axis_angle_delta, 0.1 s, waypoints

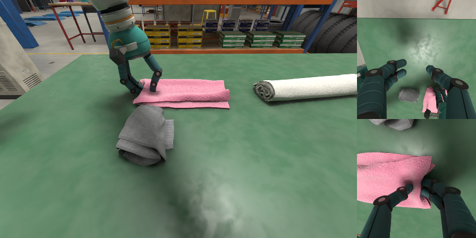R 534 89 840, 6 -18 -98, 1 98 -18, 14, tips 0 -15 146, 12 17 146, -12 15 147. L 410 327 980, 0 -3 -100, 100 -3 0, 40, tips 0 29 145, 12 -28 146, -12 -29 146. Base. Head 0 43. Camera 191 0 1038, 73 0 -68, 0 -100 0

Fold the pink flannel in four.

right position: 0.0 -0.2 -0.1; rotation: 0.98 -0.10 0.16 0.5; gripper: 0.0; thumb: 0.0 0.4 0.0; index: 0.0 -0.2 0.0; middle: 0.0 -0.4 0.0
left position: 0.0 0.0 0.0; gripper: 4.1; thumb: 0.0 0.1 0.0; index: 0.0 -0.1 0.0; middle: 0.0 -0.1 0.0
base: 0.0 0.0 0.0
